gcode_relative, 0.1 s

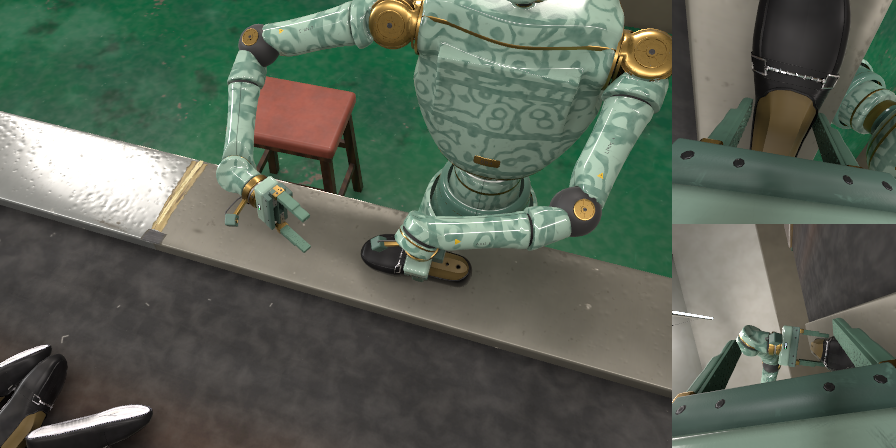R 489 -314 919, 43 90 -8, -2 -8 -100, 110. L 423 -73 826, -35 0 -94, -94 -1 35, 72. Camera 1161 46 2015, -53 -23 -82, -33 94 -5

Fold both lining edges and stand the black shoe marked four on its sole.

T2 G91 G1 X5.7 Y0.2 Z-3.6 A0.0 B0.0 C0.0 S62.2
